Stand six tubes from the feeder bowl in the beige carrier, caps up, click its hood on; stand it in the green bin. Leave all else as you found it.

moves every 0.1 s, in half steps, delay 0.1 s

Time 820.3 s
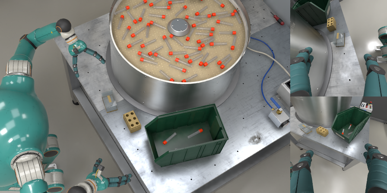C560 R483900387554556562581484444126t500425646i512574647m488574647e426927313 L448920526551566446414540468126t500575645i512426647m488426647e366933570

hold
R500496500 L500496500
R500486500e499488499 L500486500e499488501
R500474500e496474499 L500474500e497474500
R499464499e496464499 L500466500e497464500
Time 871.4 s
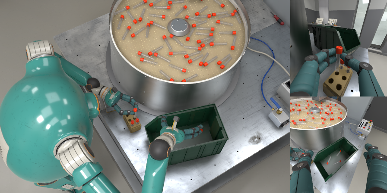C560 R549856419543557570589484458126t500425646i512574647m488574647e505868322 L502927472585509448448496415008t500512645i512486647m488488646e389908538

L500502500
L499506499
L499508499
L499508499
L500506500
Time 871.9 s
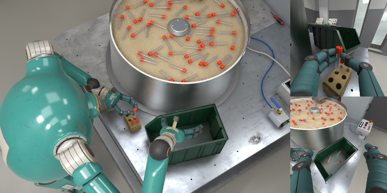C560 R549856419543557570589484458126t500425646i512574647m488574647e505868322 L502929471585509448448496415008t500512645i512486647m488488646e389908539

L500506500
hold
L500504500
L500506500
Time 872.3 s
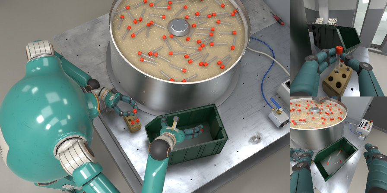C560 R549856419543557570589484458126t500425646i512574647m488574647e505868322 L502930471585509448448496415008t500512645i512486647m488488646e390908539

L500506500
L499506501
L499508501
L500510500499500499500
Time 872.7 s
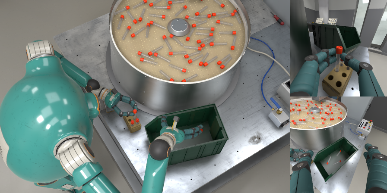C560 R549856419543557570589484458126t500425646i512574647m488574647e505868322 L502931472585509448448496415008t500512645i512486647m488488646e391908540

L500510500497500500500
L500512503497500500500
L499512501
L500510500
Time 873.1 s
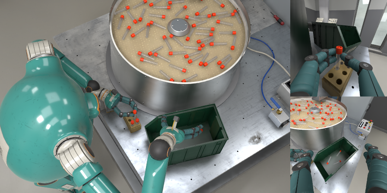C560 R549856419543557570589484458126t500425646i512574647m488574647e505868322 L502933472585508448448495415008t500512645i512486647m488488646e394906543

L500512500
L500512500
L500512500
L500512500
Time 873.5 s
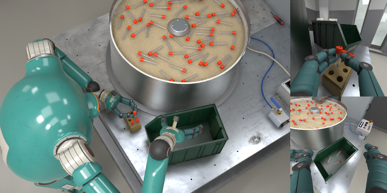C560 R549856419543557570589484458126t500425646i512574647m488574647e505868322 L502936472585508448448495415008t500512645i512486647m488488646e395906543

L500510500
L500510500
L500508500499500501500
hold
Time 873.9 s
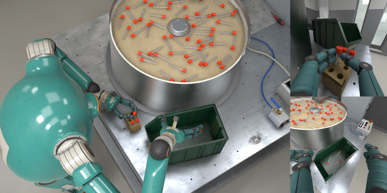C560 R549856419543557570589484458126t500425646i512574647m488574647e505868322 L502938472585508447448495415008t500512645i512486647m488488646e397906543

hold
Lt500493497i500507497m500507497
Lt500497499i500503499m500503499
Lt500501500i500499500m500499500
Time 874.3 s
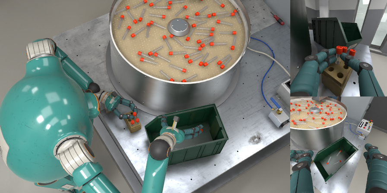C560 R549856419543557570589484458126t500425646i512574647m488574647e505868322 L502938472585508448448494415008t500512645i512486647m488488646e397906543

Lt500502500i500498500m500498500
Lt500503500i500496500m500496500
Lt500504500i500496500m500496500
Lt500505500i500496500m500495500
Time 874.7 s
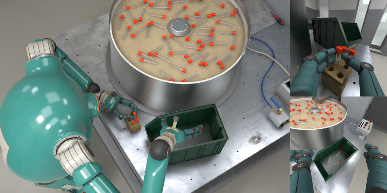C560 R549856419543557570589484458126t500425646i512574647m488574647e505868322 L502938472585508447448494415015t500516645i512483647m488485646e397906543

Li500498500
hold
hold
Lt500501500
L497496503
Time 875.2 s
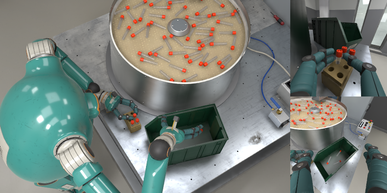C560 R549856419543557570589484458126t500425646i512574647m488574647e505868322 L502938472585508448448494415021t500520645i512481647m488481646e397906543

L493490505
L486474509
L479458511
L478442512500508503500
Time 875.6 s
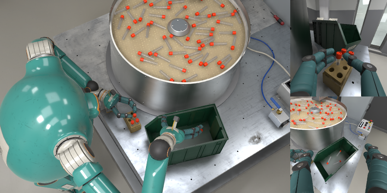C560 R549856419543557570589484458126t500425646i512574647m488574647e505868322 L499933474585508448448494415022t500520645i512481647m488481646e392904545

L482432511505518507500
L489420506506528514500
L493412496509536519500
L500400492514538523500
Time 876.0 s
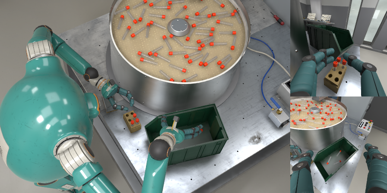C560 R548856419543557570589484458126t500425646i512574647m488574647e505868322 L496916474572519433433492426022t500520645i512481647m488481646e397889558

L504390490515534525500
L508384491518528525500
L514384496521524524500
L524388503523520526500
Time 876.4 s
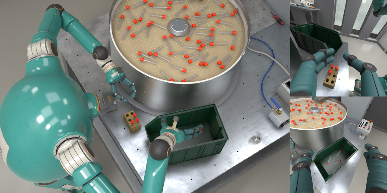C560 R549856419543557570589484458126t500425646i512574647m488574647e505868322 L497892473551540424421488440022t500520645i512481647m488481646e414867569

L536392511527514527500
L549400523531510528500
L561410534533506530500
L574428543535500529500
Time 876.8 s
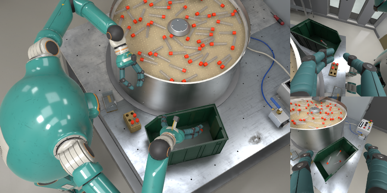C560 R549856419543557570589484457126t500425646i512574647m488574647e505868322 L507871478534565432420483443022t500520645i512481647m488481646e435850568

L585448552538494529500e602430462
L591470558538490526500
L595486559539488525500
L596502558539484525500
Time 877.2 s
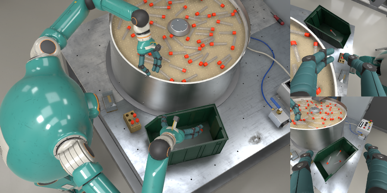C560 R549856419543557570589484457126t500425646i512574647m488574647e505868322 L525864490521586454427483434022t500520645i512481647m488481646e456837558

L598512556538482524500
L597522550536480522500
L593528544536476522500
L581532533536474522500
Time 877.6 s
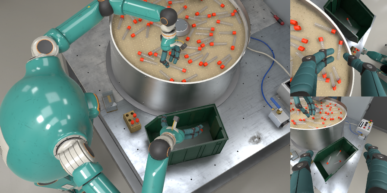C560 R549856419543557570589484457126t500425646i512574647m488574647e505868322 L543867500510597477438488422022t500520645i512481647m488481646e470831546

L566538522534474520500
L547546513528476514500
L529550507522480512500
L514544505513488506500
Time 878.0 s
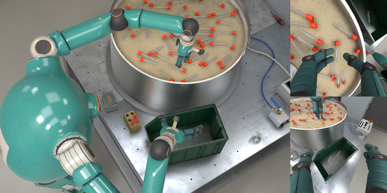C560 R549856419543557570589484457126t500425646i512574647m488574647e505868322 L555876505496600500456498410022t500520645i512481647m488481646e486830521

L506534503
L500520503
hold
hold
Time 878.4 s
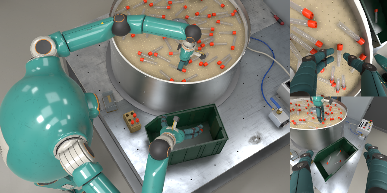C560 R549856419543557570589484458126t500425646i512574647m488574647e505868322 L556880505496600502458500409022t500520645i512481647m488481646e486832520

hold
L501504499
L499506499
L497510497501502501500
L499512499
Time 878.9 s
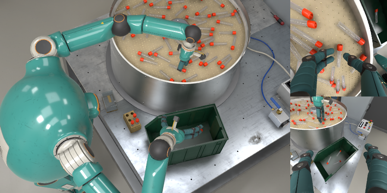C560 R549856419543557570589484458126t500425646i512574647m488574647e505868322 L556881505496600502458500409022t500520645i512481647m488481646e486832520

L500512497500500500500
L500512500
L500510500
L500510500
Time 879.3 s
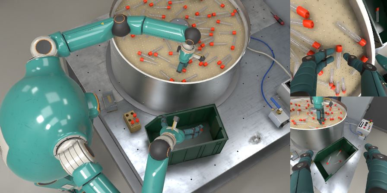C560 R549856419543557570589484458126t500425646i512574647m488574647e505868322 L556884505495600503457500410022t500520645i512481647m488481646e486834521

L500510500e500498500
L500508500
L500502500
L500504500
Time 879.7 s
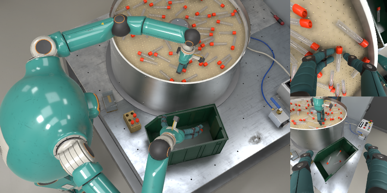C560 R549856419543557570589484458126t500425646i512574647m488574647e505868322 L556886505495600503457500410022t500520645i512481647m488481646e486834521

L500504500
L500506500
L500500500
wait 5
Lt500495500i500505500m500504500
hold
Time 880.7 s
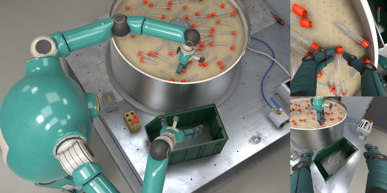C560 R549856419543557570589484458126t500425646i512574647m488574647e505868322 L556886505495600503457500410022t500520645i512481647m488481646e486834521

Li500506500
Lt500495500i500506499m500504500
Lt500495500i500506499m500504500
Lm500504500
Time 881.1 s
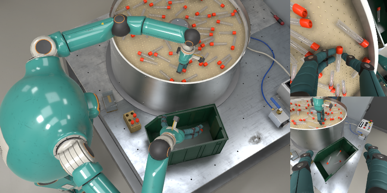C560 R549856419543557570589484458126t500425646i512574647m488574647e505868322 L556886505495600503457500409011t500515645i512486647m488486646e486834521

Lt500501500i500501500m500504500
Lt500496498i500503499m500502499
Lt500492496i500506497m500504498
Lt500487494i500509496m500506497
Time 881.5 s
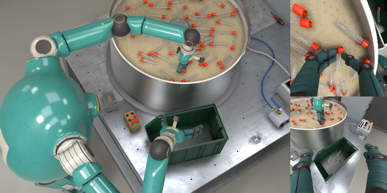C560 R549856419543557570589484458126t500425646i512574647m488574647e505868322 L556886505495600503457500410010t500514646i512487647m488488646e486834521

L500498500t500488495
L500492500t500489496
L500482500t500490496
L500468500
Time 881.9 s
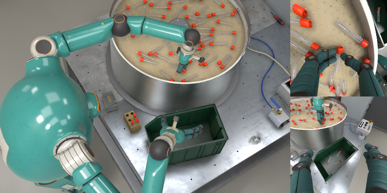C560 R549856419543557570589484458126t500425646i512574647m488574647e505868322 L556885505495600503457500410008t500512645i512487646m488488646e486833521

L500456500
L500446500
L500446500
L501466499
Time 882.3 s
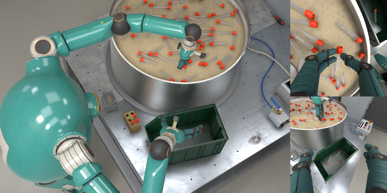C560 R549856419543557570589484458126t500425646i512574647m488574647e505868322 L556876505495600503457500410008t500512645i512487646m488488646e486829519

hold
hold
hold
L491492489498500496500
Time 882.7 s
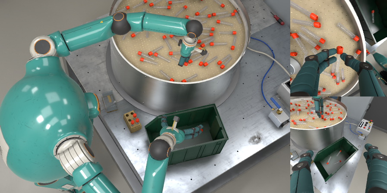C560 R549856419543557570589484458126t500425646i512574647m488574647e505868322 L556872505495600502457500410008t500512645i512487646m488488646e487827518

L483484474494502492500
L470472456491502486500
L456462438486504479500e465488565
L445456426482506473500e457490572
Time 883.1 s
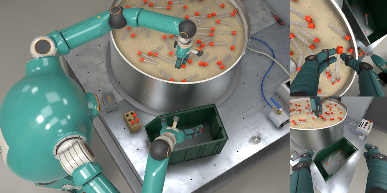C560 R549856419543557570589485458126t500425646i512574647m488574647e505868322 L551867497504600498456500410008t500512645i512487646m488488646e483826525

L441458422476508470500e455498570
L437468424470510467500
L434478430466512463500
L435490441463516464500
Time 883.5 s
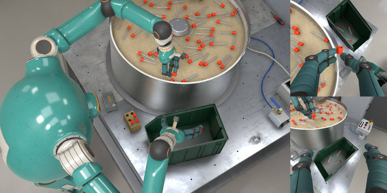C560 R549856419543557570589485458126t500425646i512574647m488574647e505868322 L537859479530592476449495414008t500512645i512487646m488488646e471827544

L437508454461518465500
L442528466460516464500
L442544475460516464500
L438562485461516465500
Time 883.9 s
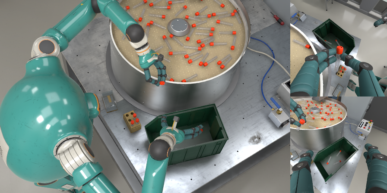C560 R549856419543557570589485458126t500425646i512574647m488574647e505868322 L525863470548571449436488424008t500512645i512487646m488488646e455842559

L437578492463514464500
L439592496464508465500
L439602499467502468500e379604517
L442602499475496472500e384602500
